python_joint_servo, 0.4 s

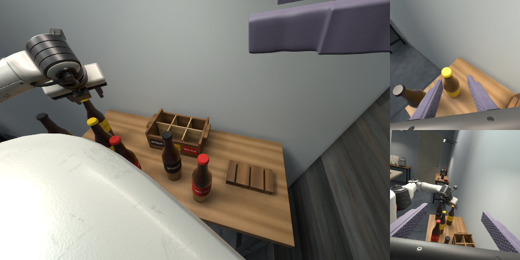R joints 64 -6 -15 109 -91 92 -12, 330 107 1333, -19 96 -22, 97 22 9, 128. L joints 109 121 -97 139 -133 101 82, 253 610 1050, 20 65 -73, 96 -30 1, 58. Torso joints 392. Base. Camera 132 51 1361, 53 44 -73, 63 -77 0
right.servo_j([1.124, -0.104, -0.255, 1.899, -1.580, 1.611, -0.215])
right.gripper.move(0.128)
left.servo_j([1.902, 2.103, -1.687, 2.423, -2.318, 1.762, 1.433])
left.gripper.move(0.058)
torso.move(0.392)
base.move(0.000, 0.000, 0.000)

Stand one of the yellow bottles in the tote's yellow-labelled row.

right.servo_j([1.126, -0.105, -0.255, 1.900, -1.581, 1.611, -0.213])
left.servo_j([1.854, 2.237, -1.653, 2.431, -2.348, 1.625, 1.306])
